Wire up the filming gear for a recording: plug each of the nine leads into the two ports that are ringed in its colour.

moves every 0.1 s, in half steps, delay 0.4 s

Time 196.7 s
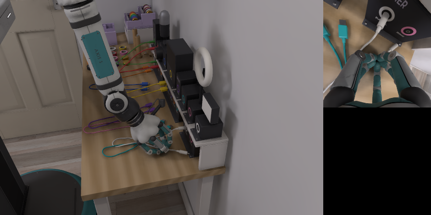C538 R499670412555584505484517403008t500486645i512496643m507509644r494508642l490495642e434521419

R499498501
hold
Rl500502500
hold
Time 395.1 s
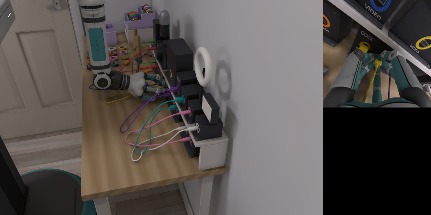C538 R498660488591535520510529405011t500485644i513496643m509512643r494508641l491497641e434537473

R474496490
R471484485t501528478r518477475l528509475
R469470478t501524483i470510474m483471473r515481482l523507482
R472456472501500499500t501520487i474508480m486475479r512486488l518505488
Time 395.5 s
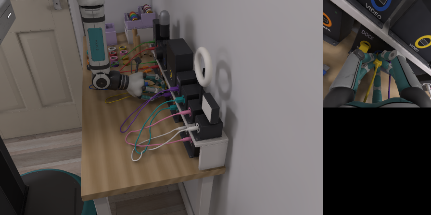C538 R496661488591536520510529405011t500485644i513496643m509512643r495508641l491497641e434537473

R480442468503500494500
R491434465504500490500t501522484i472509476m484473476r513484485l520505485
R503432467502500491500t501525482i469510472m482471472r516481481l524507481
R513436474501500493500t501528478i466511467m480468467r518478477l527508476
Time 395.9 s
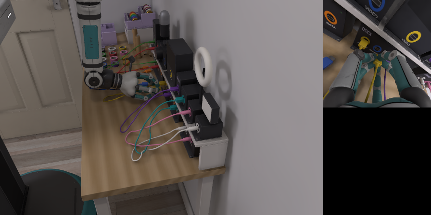C538 R490656484591536520510529405011t500485644i513496643m509512643r494508641l491497641e434533472

R526456486501500493500t501529476i465511464m479467464r518477475l528508474
R537476498501500490500t501529477l528508475
R534490504501500490500t501528477r518477476
R526498504501500493500
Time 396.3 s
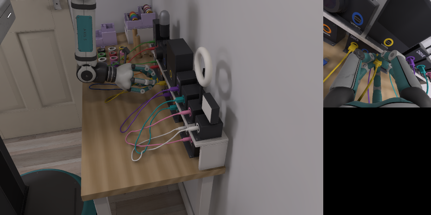C538 R490640477593530521512530405011t500484644i513496643m509512643r495508641l491497641e434520464

R513500501501500496500t501528477i464511464r518478477l527508477
R503498500
hold
Rt501528477i464512463m480466463l527507477
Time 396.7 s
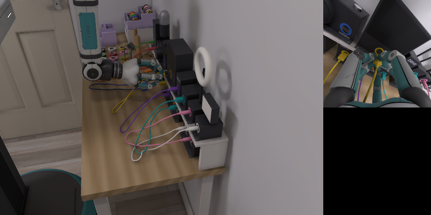C538 R497638477595524521514530405011t500485644i513496643m509512643r495508641l491497641e435521463

Rt501529477r517478477
Rt501529477
Rt501529477l526507478
Rt501529477i464512462r517478478
Rt501529477
R503498497t501529476m480466462r517479478
R507496498t501529476
R506498500t501529476i463512461l526507479
R504498501t502529477
R504498498t502529477r517479479
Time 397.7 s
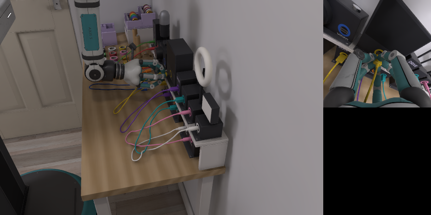C538 R498638478595523521514530406011t500485644i513496643m509512643r495508641l491497641e435521463

R504498498t502529477
R506498500t502529476
R507498501t502529476i463512460m480465461
R510498501t502529476l525506480
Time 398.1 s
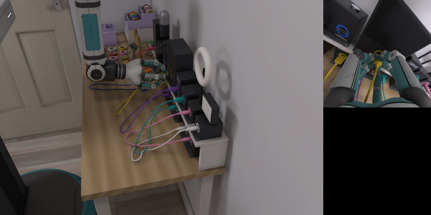C538 R499638478595523521514530406011t500485644i513496643m509512643r495508641l491497641e435521463

R513498501t502529476r517480480
R517498502t502529476
R517498502t502528477
R517498502t502528477i463512460m480466463l525506481
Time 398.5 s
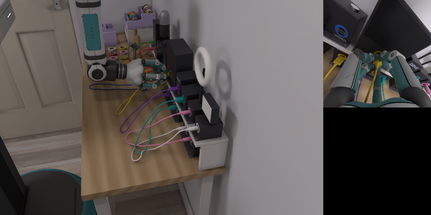C538 R500638478595523521514530405011t500485644i513496642m509512643r495508641l491497641e435522463

Rt502528477
Rt502529477i463512459m480465461
Rt502529476
Rt502527478i466511465m482466465r516482482l523505483
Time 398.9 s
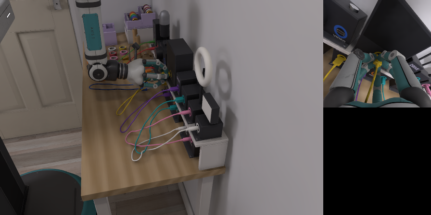C538 R501638478595523521514530405011t500485643i513496642m509512643r495508641l491497641e435522463

R504498498t502526480i467510468m483468468r514484485l520504486
R499498499t501519487i474508479m487474478r511488490l515503491
R499498499t500507496i490503494m495490494r504496497l505501497
R497498497t500500499i500501500m499500500r501500500l501500500
R493496496500500503500t500500499i500500499m500501500r500500499l500500499
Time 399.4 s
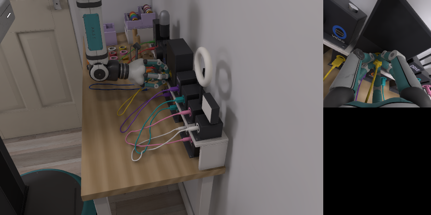C538 R502638478595523521514530406011t500485643i513496642m509512643r494508641l491497641e435522463

R487494496500500508500t500500499i500500499r500500499l500500499
R477486493497500516500i500500499m500500499r500500499l500500499
R467478492494500522500t500497502i503499502m501501501r497504503l496498503
R463466491494500527500t500503499i495501498m496494497r503497498l505501498
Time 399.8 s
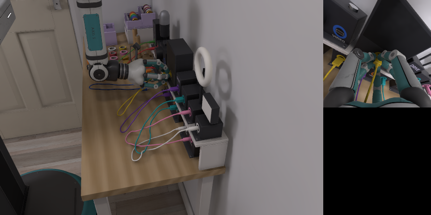C538 R501638478595524521514530406015t500482644i515495644m510514644r493510642l489497642e435521463

R457464491493500532500t500508496i488504494m492488493r507491494l511503494
R445482499494504527500t500510495i486504492m491487492r509488492l514505492
R437502510498506520500t500494504i509497505m505507505r494508505l489497505
R460506512499504510500r493509506l487497506
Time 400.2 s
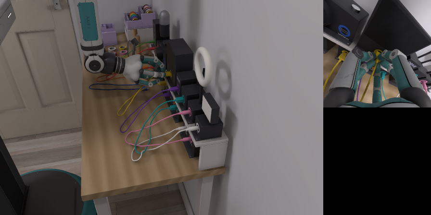C538 R495634477590539520509528405018t500481645i515495644m510514644r491512644l486495644e431508462

hold
Rl495499502
R497498497r499501500
R486502512499502504500t500496500i504499500m503504500r497503500l496499500
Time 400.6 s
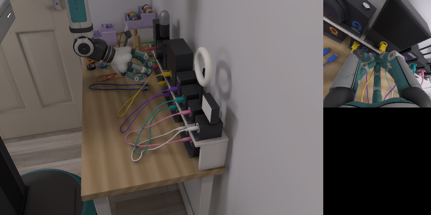C538 R484633478583553516502527404019t500481646i515494645m510513645r491514645l485495645e425498465

R472510531499506510500i504499500r497503500
R460522550499508516500r498503500l497499500
R452532562498510520500
R454542569497512524500
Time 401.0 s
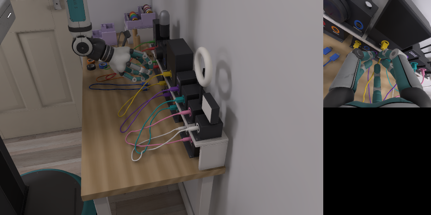C538 R483633479583554516501526404027t500478647i520493646m513517647r488517647l479494647e424498467

R460554571498514526500
R465558566497514524500
R473554557497512521500
R480544546500508518500
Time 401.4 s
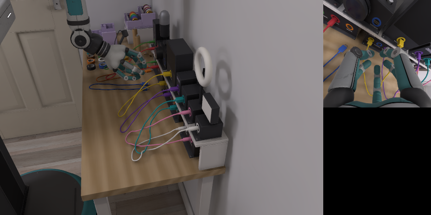C538 R473641493575566509490524403034t500475647i523492646m515520646r486520647l477493647e418498482

R482534535499506516500
R487520521499504510500
hold
R499498499
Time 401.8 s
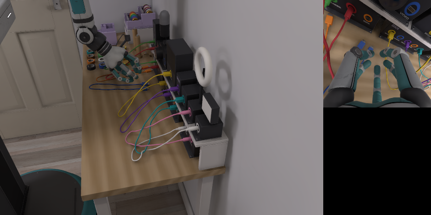C538 R468652505565576501478520404034t500475647i523492646m515520646r485520647l477493647e414503491

hold
hold
hold
hold
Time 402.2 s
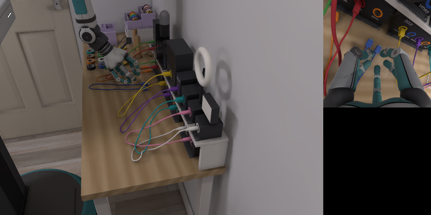C538 R465656509560580500475518405034t500475647i523492646m515520646r486520647l477493647e412506495

R500498497
R501498496
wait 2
R508508497t500501500r500499500l501500500
R521518495t500504500i497501500m498497500r502497500l503501500
R528526493t500503498i496501498m497497498r503496498l504501498
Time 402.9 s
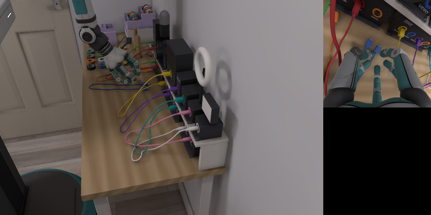C538 R466656508560580500475518405034t500475647i523492646m515520646r485520647l477493647e413506495

R529528494501502499500t500501500i499500500m499499500r501499500l501500500
R524528495
R518526495t500503500i497501499m498497499r502497499l504501499
R513522498t500501500i500500501m500500501r500500501l501500500
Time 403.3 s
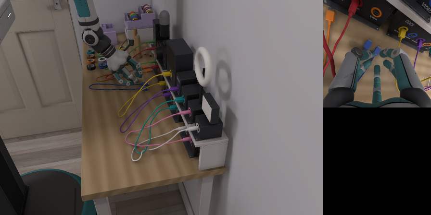C538 R469659508560580500475518405030t500478647i522493646m514519647r486519647l478493647e414509495

R507518498t500501500i499501500m499499500r501499500l501500500
R503512497i500500501m500500501r500501501l499500501
R500508497t500501500r501499500l500500501
R499506499i499500500m499499500r500499500l500501500
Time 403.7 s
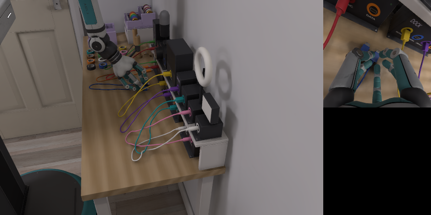C538 R474666507560580499474519405025t500480646i520493646m512517646r488516646l481494646e419517494

R497506497t500504498i494502497m496495497r502495498l504502498
R497506497t500505498i493503497m496493497r502495498l504503498
R496506499t500503499i495502498m497496498r500497499l502502499
R496504499t500502499i497501498m498497498r500498499l501502499
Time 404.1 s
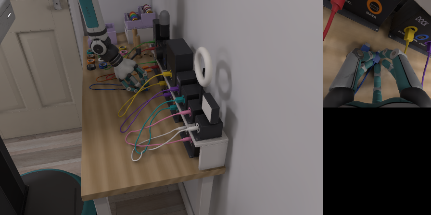C538 R475668507560580499474519405023t500480646i520493647m512517647r491515645l483493645e419519494

R496504499
Rt500502499i498500499m498498499r499497500l501502500
Ri499500500l500502501
hold
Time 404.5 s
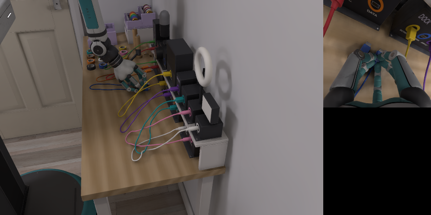C538 R474670507561580499474519405013t500484645i514496644m509512644r494512643l488494643e419520494

R497502497l500502500
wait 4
R496502499501500490500
R494500497500500479500
R493498499500500476500
R494498497499500477500
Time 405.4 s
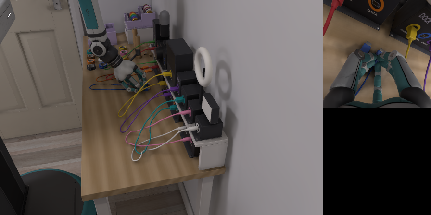C538 R474670507561579499474519405012t500485644i512496643m509511644r495511643l489494643e419520494

R496496499501500484500r499498499
R497494497t500500501i501500501m499500500r498499500l498502501
R500490497t500501500i500501500m498499499r499498499l500502500
R500486497499500499500i499501500
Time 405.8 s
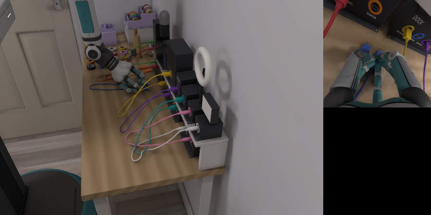C538 R474669507572569499478523405011t500485644i512496643m509511644r495511644l489494643e417525498

R499480499t500502499m498498499r501497499l502502499
R499478499
R499482499i499500500
R497490497t500501500l502502499
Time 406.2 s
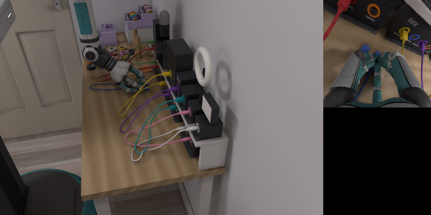C538 R474667507574567499478523405011t500486644i512496643m508511644r493511644l488495644e417524499

R499494499
Ri499501499
Ri498501499r501497499l503502499
hold
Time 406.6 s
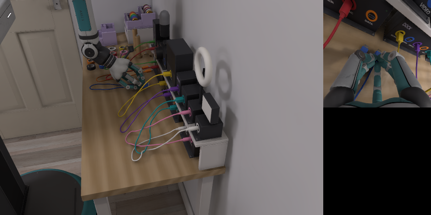C538 R473664507574567499478523405010t500486644i512496643m507510644r493511644l488495644e416521499

Rt500502500
R498498496m498498499
R490498491501500501500t500502499r501496498
R481500483502502504500t500502499i498501499m498497499r502496498l503502498
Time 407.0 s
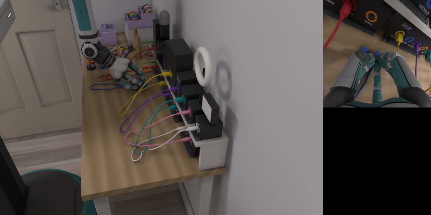C538 R474664507574567499478523405010t500487644i511496643m507510644r493511644l488495644e416521499

R472502475500504506500
R467502471500506506500
R462502468499506507500
R460504467500506508500
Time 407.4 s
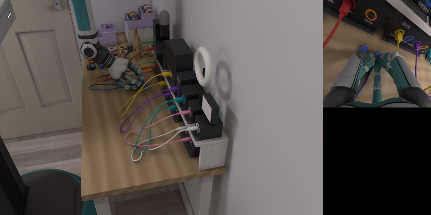C538 R472664506573568499477523405009t500487645i511496643m507510644r494511644l488495644e416520498

R463506469502506507500
R470506473500506506500
R482510484
R491512492500502503500
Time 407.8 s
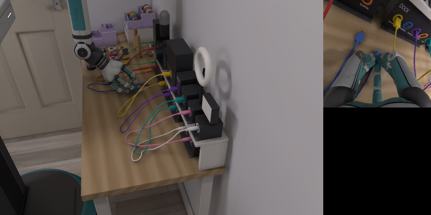C538 R464665499569572496472522407008t500487645i511496643m507509644r494511644l488495644e416519498

R496508496t500500499i500500501m499500500r500498500l501502500
Rt500497501i504499502m502503501r497502501l497500501
Rt500492502i508497503m505507502r494506502l492499502
Ri508497502m505507502r494506502l492498502
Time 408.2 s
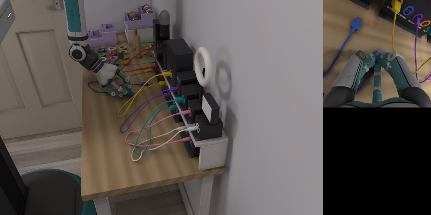C538 R459668495567574494469521407008t500487645i511496643m507509644r494511644l488495644e416520498

hold
hold
R500500497r498503501
Rr497504501l496499501
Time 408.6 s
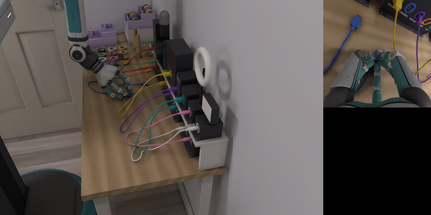C538 R459668495567574494468521407018t500482646i516495646m510514646r490514646l484495646e416520498

R497498497
R494492497r497504502l496499502
R490482499l496500502
R487468502r499501501l499500501
R491458510500498503500r501499500l501500500
R496456523502496504500r501498499l502500499
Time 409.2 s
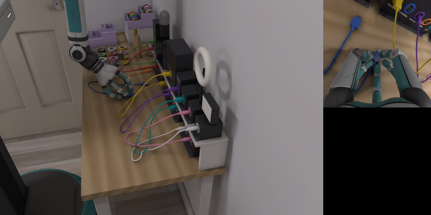C538 R459668495567574494468521407025t500479647i520493646m513517647r489516646l481493646e416520498

R506466541500494506500
R517478559499494507500
R523488567502494507500
R525496565502492507500
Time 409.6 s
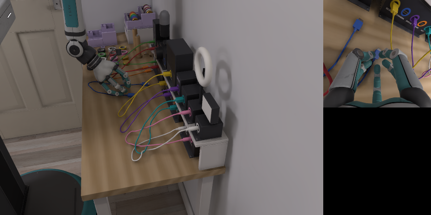C538 R457661497566575495469521407027t500479647i520493646m513517647r487518647l479493647e412511498

R521500551500494506500
R516500536500496503500
R508500518
hold
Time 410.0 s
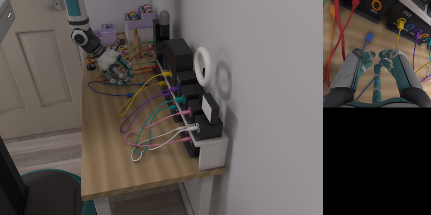C538 R461657511562578498473520406026t500479647i520493646m513517647r487517647l480493647e409508499

R499498499
hold
hold
hold
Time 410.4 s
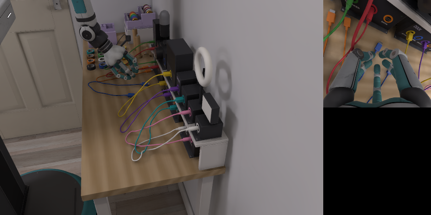C538 R464658518561580499475519405026t500479647i520493646m513517647r487517647l480493647e409509501

R511506497
R525514496
R534520495
R535522497501498501500
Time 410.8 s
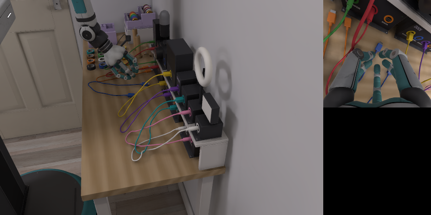C538 R464658518561580500475519405026t500479647i520493646m513517647r487517647l480493647e409509501

R531526496
R524524497500500500500
R515522498
R507518498
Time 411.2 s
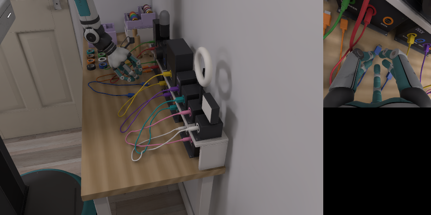C538 R470661517560580500475519405026t500479647i520493646m513517647r487517647l480493647e413514499

R501512499
R500508497t500502500i499501500m499498500r501499500l502501500
R499506499t500503499i497501499m498497498r501498499l502501499
R499506499t500506497i493503496m495493496r503495497l506503497
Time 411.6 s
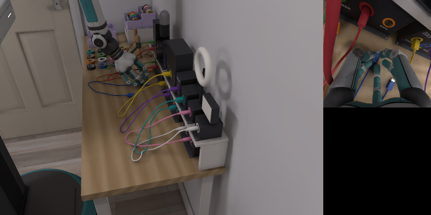C538 R475667517560580500475519405026t500479647i520493646m513517647r487517647l480493647e416519498

R497506497i493503496m495494496r502495497
R497504497t500502499i496501499m497497499r500497500l502502500
R496502499t500501500i498500500m499498499r500498500l501502500
R496504499i499500500m498498499
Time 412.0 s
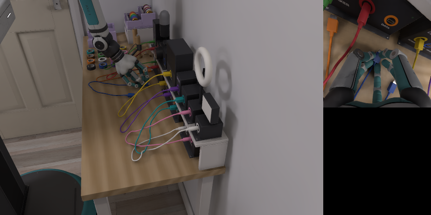C538 R475669517560580500475519405020t500482646i518494646m511515646r491515645l484493645e416521499

Rt500502500r499498500
R497502497i499501500r499498500l500502500
hold
Rt500502499i498501500m497498499r499497500l501503500
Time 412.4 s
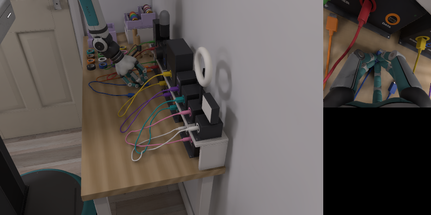C538 R474670517560580500475519405013t500485645i513496644m509511644r494512643l488494643e416521499

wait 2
Rt500503499m496497498l501503499
hold
R497502497501500490500
R494502497500500479500
R493500499500500476500
R494498497500500476500
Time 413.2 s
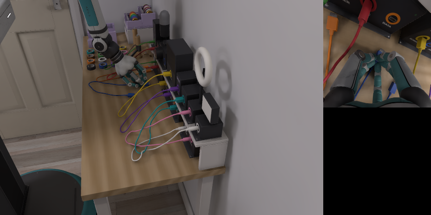C538 R474670517560580500475519405012t500486645i511496644m509511644r494512644l489494644e416521499

R497496497501500484500i499501499r500497499l502502499
R497494497500500494500l502502499
R497490497r500497499
R499486499t500502499
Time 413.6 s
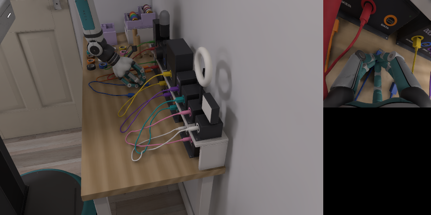C538 R474669517572569500479523405010t500487645i511496644m508510644r494511644l489495644e414526503

R499482499
R500486497
hold
hold
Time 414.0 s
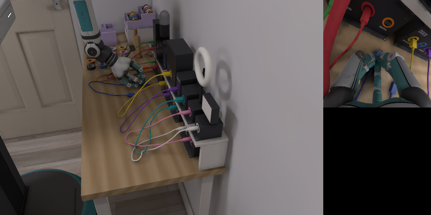C538 R474667517574567500479523405010t500487645i511496643m507510644r494511644l489495644e413525503

hold
R499494499
R499488499
R499480499
R497478497
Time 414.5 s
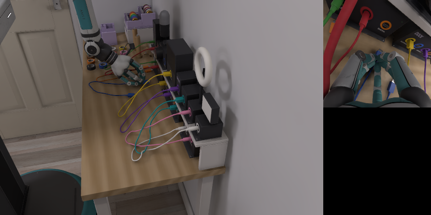C538 R474666517574567500479523405010t500487645i511496643m507510644r494511644l489495644e413524503

R499484499
hold
hold
hold
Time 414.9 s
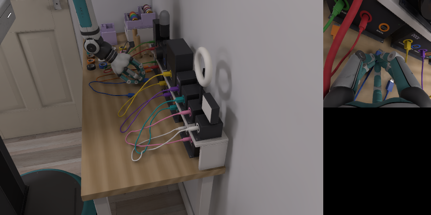C538 R473663517574567500479523405010t500487645i511496643m507510644r494511644l489495644e412521503

hold
hold
hold
hold
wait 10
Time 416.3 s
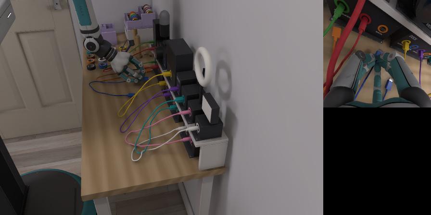C538 R474662517574567500479523405010t500487645i511496643m507510644r494511644l489495644e412520502

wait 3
R498486490501504499500
R500476482501510499500
R501468472500514500500
R504464466499516501500
R506466454499514501500
R507470444500508500500
R509478436
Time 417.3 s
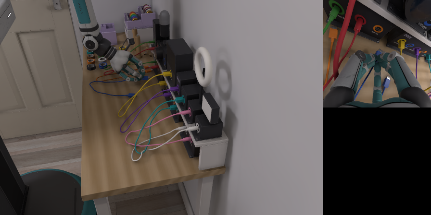C538 R474659515574567497475523406010t500487645i511496643m507510644r494511644l489495644e412518502

R513488431500496500500
R519496431501486501500
R522500434501478501500
R530508446500472500500
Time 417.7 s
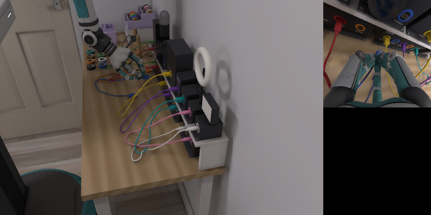C538 R476652502573567490467523408010t500487645i511496643m507510644r494511644l489495644e414510495

R536516460500468500500
R540518477500470500500
R538514491500474500500
R531508498500482500500
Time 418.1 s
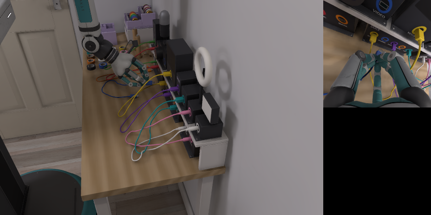C538 R481652489573568502481523404010t500487645i511496643m507510644r494511644l489495644e423509481

R524504500500490500500
R514502499
hold
hold
